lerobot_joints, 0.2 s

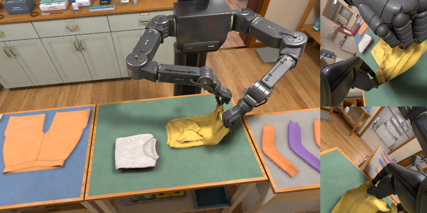R joints 87 30 -93 108 88 -47 -13, 451 42 923, 11 4 -99, 3 100 4, 0, tips 12 27 105, 14 41 105, 5 38 53, -8 36 47, -18 35 43. L joints 96 29 -105 83 112 -45 -46, 577 36 914, 19 6 -98, -5 100 5, 0, tips 11 -31 105, 13 -47 106, 6 -38 53, -9 -36 47, -18 -35 43. Torso joints 672. Base. Camera 1080 -286 1695, -64 3 -77, 9 99 -4
{"right_j1.pos": 87.4, "right_j2.pos": 30.3, "right_j3.pos": -93.1, "right_j4.pos": 108.2, "right_j5.pos": 88.5, "right_j6.pos": -46.8, "right_j7.pos": -13.2, "right_grip.pos": 0, "right_thumb_x.pos": 11.9, "right_thumb_y.pos": 27.5, "right_thumb_z.pos": 104.8, "right_index_x.pos": 14.3, "right_index_y.pos": 40.7, "right_index_z.pos": 104.7, "right_middle_x.pos": 5.2, "right_middle_y.pos": 37.5, "right_middle_z.pos": 52.8, "right_ring_x.pos": -8.5, "right_ring_y.pos": 36.4, "right_ring_z.pos": 47.0, "right_little_x.pos": -18.3, "right_little_y.pos": 35.5, "right_little_z.pos": 42.9, "left_j1.pos": 95.5, "left_j2.pos": 28.7, "left_j3.pos": -105.0, "left_j4.pos": 82.8, "left_j5.pos": 112.0, "left_j6.pos": -45.2, "left_j7.pos": -46.0, "left_grip.pos": 0, "left_thumb_x.pos": 11.2, "left_thumb_y.pos": -31.2, "left_thumb_z.pos": 104.6, "left_index_x.pos": 13.5, "left_index_y.pos": -46.9, "left_index_z.pos": 105.6, "left_middle_x.pos": 5.6, "left_middle_y.pos": -37.6, "left_middle_z.pos": 53.0, "left_ring_x.pos": -8.9, "left_ring_y.pos": -35.9, "left_ring_z.pos": 46.9, "left_little_x.pos": -18.3, "left_little_y.pos": -34.9, "left_little_z.pos": 42.8, "t1.pos": 671.7, "forward.pos": 0.0, "left.pos": 0.0, "turn_left.pos": 0.0}

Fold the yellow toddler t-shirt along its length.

{"right_j1.pos": 87.0, "right_j2.pos": 36.3, "right_j3.pos": -91.0, "right_j4.pos": 110.9, "right_j5.pos": 92.5, "right_j6.pos": -46.9, "right_j7.pos": -18.0, "right_grip.pos": 0, "right_thumb_x.pos": 14.8, "right_thumb_y.pos": 48.5, "right_thumb_z.pos": 97.0, "right_index_x.pos": 18.2, "right_index_y.pos": 23.3, "right_index_z.pos": 96.0, "right_middle_x.pos": 5.2, "right_middle_y.pos": 37.0, "right_middle_z.pos": 53.2, "right_ring_x.pos": -8.6, "right_ring_y.pos": 36.6, "right_ring_z.pos": 46.9, "right_little_x.pos": -17.8, "right_little_y.pos": 34.7, "right_little_z.pos": 42.7, "left_j1.pos": 97.1, "left_j2.pos": 24.4, "left_j3.pos": -105.1, "left_j4.pos": 81.0, "left_j5.pos": 110.9, "left_j6.pos": -46.4, "left_j7.pos": -42.1, "left_grip.pos": 0, "left_thumb_x.pos": 14.8, "left_thumb_y.pos": -49.9, "left_thumb_z.pos": 97.2, "left_index_x.pos": 17.1, "left_index_y.pos": -27.7, "left_index_z.pos": 97.1, "left_middle_x.pos": 5.6, "left_middle_y.pos": -37.6, "left_middle_z.pos": 52.9, "left_ring_x.pos": -9.1, "left_ring_y.pos": -36.1, "left_ring_z.pos": 46.6, "left_little_x.pos": -17.9, "left_little_y.pos": -34.9, "left_little_z.pos": 42.8, "t1.pos": 671.7, "forward.pos": 0.0, "left.pos": -0.2, "turn_left.pos": 0.0}
